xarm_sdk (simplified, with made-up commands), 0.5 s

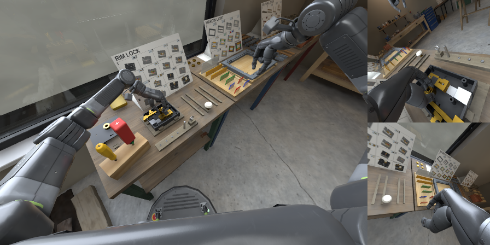R 529 -346 282, -2 -2 -100, 100 0 -2, 14, tips 15 26 124, 16 67 125, 6 43 74, -10 40 66, -21 39 60. L 557 71 47, -13 -12 -98, -7 99 -12, 11, tips 14 -33 124, 24 -59 126, 6 -60 124, -10 -43 56, -22 -42 51. Base. Head -6 51. Camera 102 -9 558, 57 -6 -82, -10 -100 1
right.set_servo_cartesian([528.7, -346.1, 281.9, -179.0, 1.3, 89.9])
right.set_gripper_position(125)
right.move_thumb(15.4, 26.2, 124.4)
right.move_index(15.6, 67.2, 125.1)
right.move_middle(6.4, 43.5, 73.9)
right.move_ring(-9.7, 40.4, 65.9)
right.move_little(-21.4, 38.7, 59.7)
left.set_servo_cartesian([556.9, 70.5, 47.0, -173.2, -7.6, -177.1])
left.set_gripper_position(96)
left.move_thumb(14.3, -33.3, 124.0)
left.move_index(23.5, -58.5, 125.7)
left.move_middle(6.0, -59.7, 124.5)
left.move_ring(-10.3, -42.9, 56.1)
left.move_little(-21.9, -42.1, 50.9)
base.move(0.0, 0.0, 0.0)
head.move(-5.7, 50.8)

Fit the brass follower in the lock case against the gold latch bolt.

right.set_servo_cartesian([528.7, -346.1, 281.8, -179.0, 1.3, 89.9])
right.set_gripper_position(126)
right.move_thumb(15.2, 26.3, 124.4)
right.move_index(15.9, 67.0, 125.0)
right.move_middle(6.2, 43.5, 73.4)
right.move_little(-21.2, 38.7, 59.7)
left.set_servo_cartesian([556.9, 70.3, 43.0, -174.5, -6.6, -177.0])
left.set_gripper_position(0)
left.move_thumb(18.3, -57.3, 115.0)
left.move_index(20.8, -45.0, 120.5)
left.move_middle(6.1, -49.6, 119.8)
left.move_ring(-10.7, -42.5, 55.7)
left.move_little(-21.4, -41.6, 51.7)
base.move(0.0, 0.2, 0.0)
